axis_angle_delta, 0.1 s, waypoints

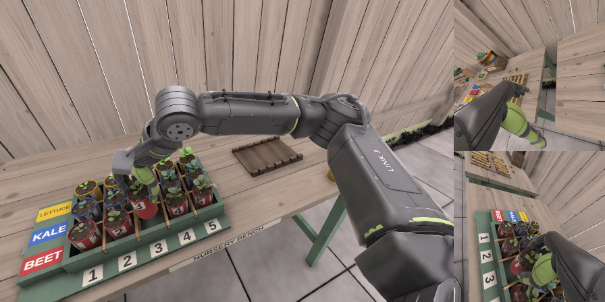R 435 13 948, -5 5 -100, 70 71 1, 45, tips 17 17 125, 22 77 126, 4 77 126, -10 40 66, -22 39 60. L 351 461 1038, 1 -1 -100, -82 -58 0, 96, tips 15 12 123, 21 -106 124, 4 -106 125, -13 -107 122, -28 -104 102. Base. Head -25 38. Camera 100 -34 1284, 72 -33 -61, -42 -91 0

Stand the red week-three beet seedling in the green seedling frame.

right position: -0.1 -0.2 0.2; gripper: 3.1; thumb: 0.0 0.3 0.0; index: 0.0 -0.3 0.0; middle: 0.0 -0.2 0.0; ring: 0.0 0.0 0.0; little: 0.1 0.0 0.0
left position: 0.0 0.0 0.0; rotation: -0.15 -0.15 -0.98 0.5
base: 0.0 -0.1 0.0
head: -0.2 0.0
